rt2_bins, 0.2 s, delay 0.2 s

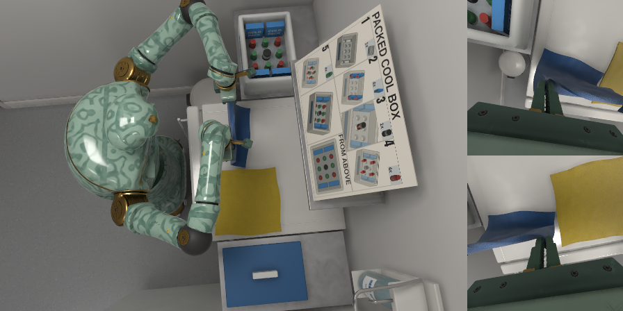R 471 -53 172, 21 1 -98, 4 -100 0, 6. L 487 140 176, 13 -1 -99, 1 -100 1, 4. Base. Camera 470 -306 1277, 1 21 -98, 100 -5 0

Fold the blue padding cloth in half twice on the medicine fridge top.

0 140 124 142 128 128 128 238 135 128 142 129 125 128 255 128 128 128
